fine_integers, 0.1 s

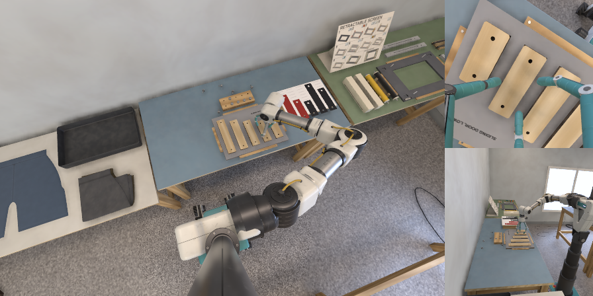R 475 -433 50, 0 -1 -100, -3 100 -1, 72, tips 0 -42 199, 37 21 199, -37 21 200. Base. Camera 29 -29 1137, 34 -10 -93, -30 -95 -1
47509,-43282,4952,-482,31366,-131,7163,0,-4181,19950,3668,2137,19926,-3668,2122,19959,0,0,0

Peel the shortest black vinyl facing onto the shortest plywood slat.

48052,-41252,8810,-1828,30871,-895,5102,0,-2965,19950,2653,1520,19926,-2604,1508,19959,4,10,1
